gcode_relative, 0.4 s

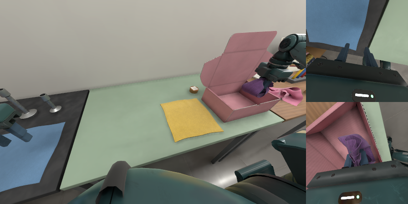R 378 -658 933, -1 1 -100, -96 27 1, 15. L 376 341 940, -1 0 -100, 0 -100 0, 45. Base. Head -16 42. Camera 110 -23 1236, 72 -20 -67, -27 -96 0

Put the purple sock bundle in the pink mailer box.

T1 G91 G1 X-1.0 Y-14.9 Z-76.7 A0.0 B0.0 C0.0 S10.3
